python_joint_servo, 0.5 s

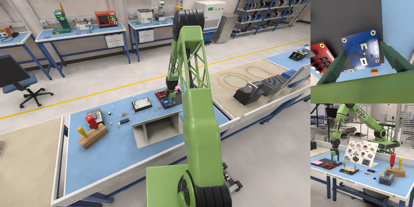R joints 1 52 113 0 15 -110, 799 -9 21, 0 0 -100, -94 -34 0, 96. Torso joints 816. Base. Camera 19 189 852, 67 -5 -74, -8 -100 0
arm.servo_j([0.012, 0.916, 1.964, -0.004, 0.261, -1.922])
arm.gripper.move(0.096)
torso.move(0.816)
base.move(0.000, 0.000, 0.000)

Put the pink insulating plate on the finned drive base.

arm.servo_j([0.019, 0.862, 1.949, -0.002, 0.330, -1.931])
